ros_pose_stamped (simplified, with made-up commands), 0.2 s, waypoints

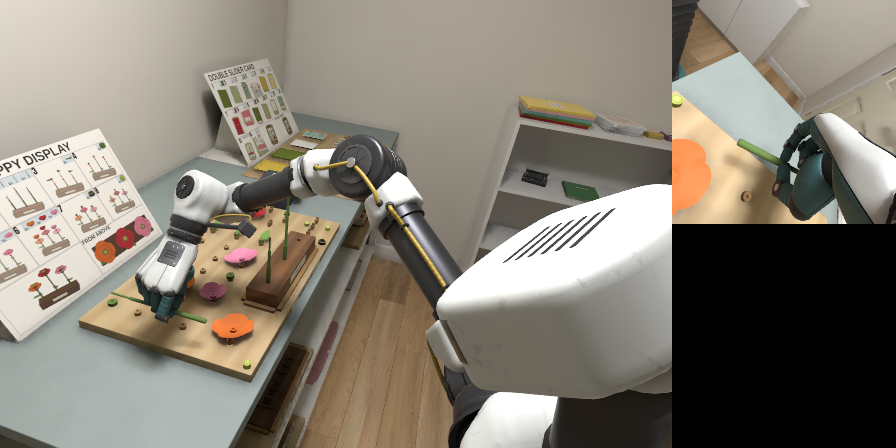R 568 -341 85, 13 3 -99, 5 100 3, 0, tips 17 37 106, 20 55 108, 7 45 63, -10 43 56, -21 39 53. Base. Camera 255 184 618, 7 -87 -49, -98 -14 11
pose: {position: {x: 0.5680, y: -0.3408, z: 0.0854}, orientation: {x: 0.027, y: 0.997, z: 0.015, w: 0.067}}
gripper: {position: 0.0000}
thumb: {thumb_x: 0.0173, thumb_y: 0.0371, thumb_z: 0.1057}
index: {index_x: 0.0198, index_y: 0.0548, index_z: 0.1079}
middle: {middle_x: 0.0067, middle_y: 0.0448, middle_z: 0.0626}
ring: {ring_x: -0.0101, ring_y: 0.0434, ring_z: 0.0560}
little: {little_x: -0.0209, little_y: 0.0394, little_z: 0.0533}
base: {forward: 0.0000, left: 0.0000, turn_left: 0.000}

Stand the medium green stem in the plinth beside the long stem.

pose: {position: {x: 0.5898, y: -0.3516, z: 0.1396}, orientation: {x: -0.035, y: 0.983, z: 0.035, w: 0.178}}
gripper: {position: 0.0006}
thumb: {thumb_x: 0.0181, thumb_y: 0.0465, thumb_z: 0.1012}
index: {index_x: 0.0209, index_y: 0.0452, index_z: 0.1017}
middle: {middle_x: 0.0067, middle_y: 0.0448, middle_z: 0.0625}
ring: {ring_x: -0.0102, ring_y: 0.0436, ring_z: 0.0555}
little: {little_x: -0.0203, little_y: 0.0393, little_z: 0.0537}
